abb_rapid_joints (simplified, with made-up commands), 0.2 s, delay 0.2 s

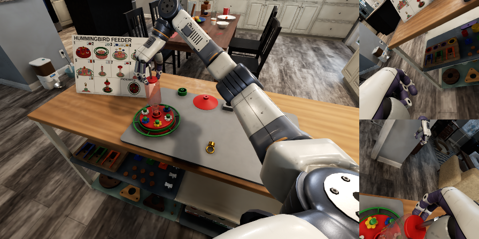R joints 80 32 -43 55 96 -107 -72, 632 -252 235, 4 3 -100, -12 99 2, 37, tips 15 19 124, 24 70 125, 6 71 126, -10 42 56, -22 42 51. L joints 61 92 -76 126 72 -37 16, 450 340 76, 8 -4 -100, -90 42 -9, 23, tips 17 -20 106, 16 -73 108, 6 -44 74, -10 -40 66, -21 -39 59. Torso joints 649. Base. Head -33 44. Camera 119 -45 545, 61 -39 -69, -54 -84 0
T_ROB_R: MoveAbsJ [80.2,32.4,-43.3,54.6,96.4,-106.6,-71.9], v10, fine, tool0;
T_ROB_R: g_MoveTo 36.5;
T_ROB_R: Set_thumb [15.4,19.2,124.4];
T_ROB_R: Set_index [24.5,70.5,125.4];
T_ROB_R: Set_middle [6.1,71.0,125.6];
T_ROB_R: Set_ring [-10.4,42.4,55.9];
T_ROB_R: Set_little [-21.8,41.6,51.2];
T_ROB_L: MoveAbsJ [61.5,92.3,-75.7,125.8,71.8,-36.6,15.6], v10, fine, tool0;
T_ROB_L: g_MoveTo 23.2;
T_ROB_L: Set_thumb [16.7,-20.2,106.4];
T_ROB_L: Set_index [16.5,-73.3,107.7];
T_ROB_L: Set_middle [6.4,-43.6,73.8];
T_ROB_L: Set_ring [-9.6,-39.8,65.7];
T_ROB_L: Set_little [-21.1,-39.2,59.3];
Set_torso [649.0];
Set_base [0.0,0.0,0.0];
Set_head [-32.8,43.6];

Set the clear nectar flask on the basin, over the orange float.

T_ROB_R: MoveAbsJ [77.9,32.7,-43.3,55.4,95.9,-105.1,-72.8], v50, fine, tool0;
T_ROB_R: g_MoveTo 21.5;
T_ROB_R: Set_thumb [17.0,40.1,119.5];
T_ROB_R: Set_index [21.5,58.4,122.4];
T_ROB_R: Set_middle [6.3,59.2,121.3];
T_ROB_R: Set_ring [-10.6,42.7,55.5];
T_ROB_R: Set_little [-21.1,41.0,51.5];
T_ROB_L: MoveAbsJ [61.5,92.0,-75.7,125.4,72.0,-36.6,15.4], v10, fine, tool0;
T_ROB_L: g_MoveTo 23.3;
T_ROB_L: Set_thumb [17.0,-20.2,106.4];
T_ROB_L: Set_index [16.4,-73.2,107.6];
T_ROB_L: Set_middle [6.4,-43.6,73.9];
T_ROB_L: Set_little [-21.0,-39.4,59.1];
